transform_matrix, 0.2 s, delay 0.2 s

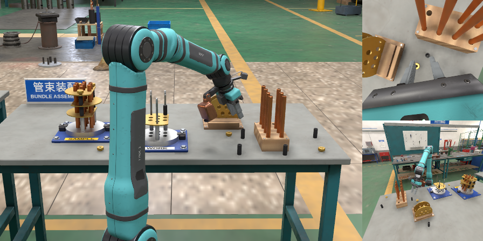R 436 -534 104, 9 -45 -89, -98 -19 -1, 36. Base. Camera -1176 277 680, 89 -32 -32, -34 -94 0
matrix: 0.166 -0.982 0.092 0.436 -0.874 -0.190 -0.446 -0.534 0.456 -0.006 -0.890 0.104; gripper: 0.036
base: 0.000 0.000 0.000

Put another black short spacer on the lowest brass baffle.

matrix: 0.157 -0.984 0.087 0.425 -0.869 -0.179 -0.461 -0.557 0.469 -0.003 -0.883 0.080
